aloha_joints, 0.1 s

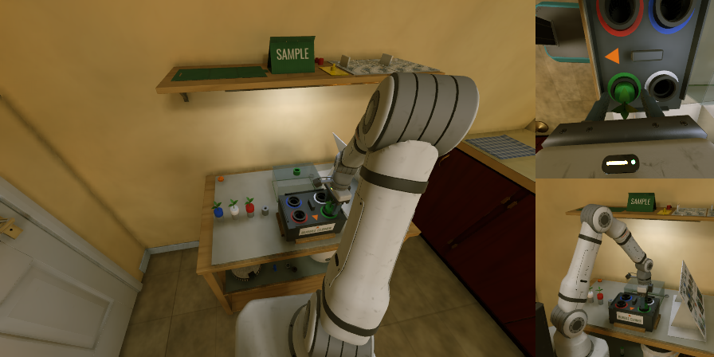R joints 23 20 122 0 38 60, 460 -165 157, 1 0 -100, 99 12 1, 57. Torso joints 533. Base. Camera 7 141 750, 73 -7 -68, -10 -100 0
[0.394, 0.342, 2.129, 0.007, 0.658, 1.049, 0.52, 0.533, 0.000, 0.000, 0.000]

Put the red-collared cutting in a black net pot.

[0.394, 0.263, 2.094, 0.006, 0.772, 1.050, 0.52, 0.533, 0.000, 0.000, 0.000]
